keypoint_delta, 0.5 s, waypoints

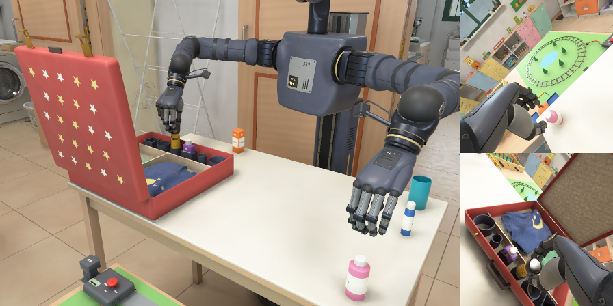R -188 408 1210, 0 100 -1, -29 -1 -96, 29, tips 15 24 125, 24 67 126, 6 68 125, -10 43 56, -22 42 51. L 245 371 577, 0 100 0, 75 0 66, 35, tips 15 -22 124, 21 -72 125, 4 -72 125, -13 -72 121, -28 -74 109. Base. Camera 533, 0 38 92, 100 0 0

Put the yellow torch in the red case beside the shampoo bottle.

R500513500496500486504500514t502518496i499491498m500493498r500500500l500500500 L500500500t500500500i500499500m500500500l500501500 B500500500
